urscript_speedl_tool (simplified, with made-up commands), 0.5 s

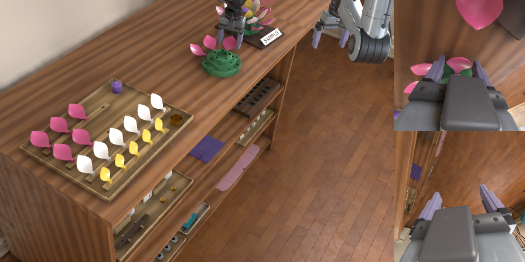R 536 895 1447, 0 100 0, 99 0 14, 94. L 197 1028 1622, 0 100 1, 94 0 -34, 67. Base. Camera 1071, 4 69 73, 100 -6 0

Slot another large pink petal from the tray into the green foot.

right: speedl(in_tool([0.000, 0.000, 0.000, 0.00, 0.00, 0.00]), a=5)
right: rq_move(0)
left: speedl(in_tool([-0.054, -0.032, -0.059, -0.01, -0.02, -0.13]), a=5)
left: rq_move(73)
set_base([0.000, 0.000, 0.000])
